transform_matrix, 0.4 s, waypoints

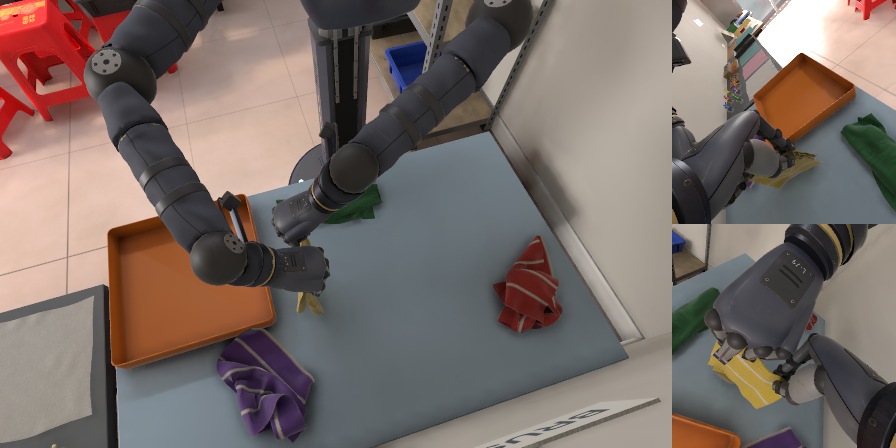R 585 -267 175, 0 0 -100, 5 100 0, 0, tips 15 32 125, 23 47 124, 6 47 124, -10 43 56, -22 42 51. L 490 -261 174, 0 0 -100, 5 100 0, 0, tips 14 -34 125, 24 -49 125, 7 -49 126, -10 -43 56, -22 -42 51. Base. Camera 829 -262 847, -44 10 -89, 28 96 -3
right matrix: -0.999 0.046 -0.001 0.585 0.046 0.999 0.003 -0.267 0.001 0.003 -1.000 0.175; gripper: 0.000; thumb: 0.015 0.032 0.125; index: 0.023 0.047 0.124; middle: 0.006 0.047 0.124; ring: -0.010 0.043 0.056; little: -0.022 0.042 0.051
left matrix: -0.999 0.052 -0.004 0.490 0.052 0.999 0.002 -0.261 0.004 0.002 -1.000 0.174; gripper: 0.000; thumb: 0.014 -0.034 0.125; index: 0.024 -0.049 0.125; middle: 0.007 -0.049 0.126; ring: -0.010 -0.043 0.056; little: -0.022 -0.042 0.051
base: 0.000 0.000 0.000

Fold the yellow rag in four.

right matrix: -0.999 0.046 -0.001 0.584 0.046 0.999 0.003 -0.265 0.001 0.003 -1.000 0.175; thumb: 0.016 0.049 0.119; index: 0.021 0.041 0.122; middle: 0.005 0.044 0.122; little: -0.021 0.042 0.051
left matrix: -0.999 0.051 -0.004 0.490 0.051 0.999 0.001 -0.259 0.004 0.001 -1.000 0.173; thumb: 0.017 -0.052 0.120; index: 0.021 -0.041 0.123; middle: 0.006 -0.039 0.122; ring: -0.010 -0.043 0.055; little: -0.021 -0.042 0.051
